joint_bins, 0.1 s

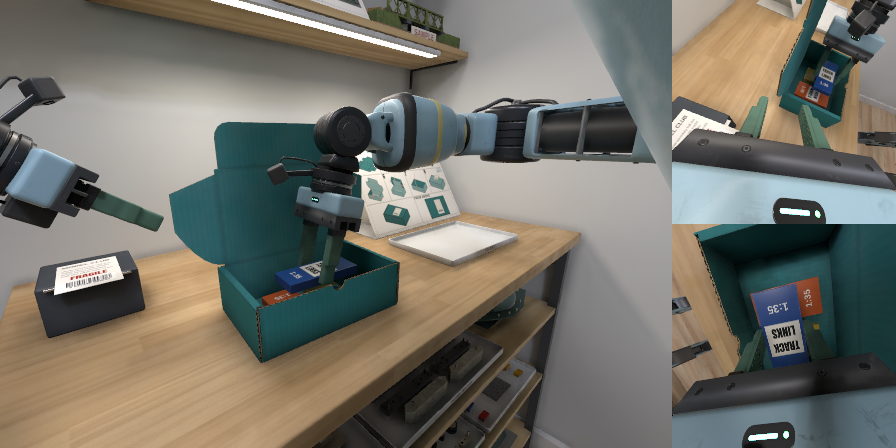R joints 118 32 -89 100 93 -77 -16, 517 -74 891, 3 25 -97, 99 -10 0, 51. L joints 105 42 -64 84 116 -64 -48, 611 127 994, 12 -81 -57, -99 -14 -1, 44. Torso joints 366. Base. Camera 166 203 1086, 71 -65 -26, -68 -73 -1

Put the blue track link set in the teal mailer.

125 127 127 127 125 130 128 100 128 128 128 128 128 128 128 102 128 128 128 128
